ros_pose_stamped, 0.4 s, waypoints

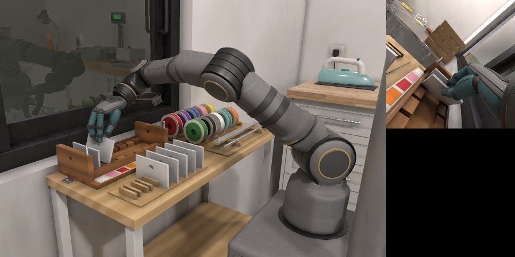R 536 198 61, 2 34 -94, 5 94 34, 0, tips 13 31 105, 18 43 106, 4 45 105. Base. Camera -76 667 322, 55 -78 -30, -81 -58 2
pose: {position: {x: 0.5361, y: 0.1975, z: 0.0611}, orientation: {x: 0.028, y: 0.985, z: 0.172, w: 0.006}}
gripper: {position: 0.0004}
thumb: {thumb_x: 0.0132, thumb_y: 0.0309, thumb_z: 0.1049}
index: {index_x: 0.0182, index_y: 0.0431, index_z: 0.1056}
middle: {middle_x: 0.0035, middle_y: 0.0447, middle_z: 0.1052}
base: {forward: 0.0000, left: 0.0000, turn_left: 0.000}

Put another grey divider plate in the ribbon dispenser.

pose: {position: {x: 0.5363, y: 0.1968, z: 0.0583}, orientation: {x: 0.019, y: 0.985, z: 0.172, w: 0.005}}
gripper: {position: 0.0000}
thumb: {thumb_x: 0.0152, thumb_y: 0.0453, thumb_z: 0.1000}
index: {index_x: 0.0171, index_y: 0.0338, index_z: 0.1019}
middle: {middle_x: 0.0037, middle_y: 0.0416, middle_z: 0.1038}
base: {forward: -0.0001, left: -0.0001, turn_left: 0.000}
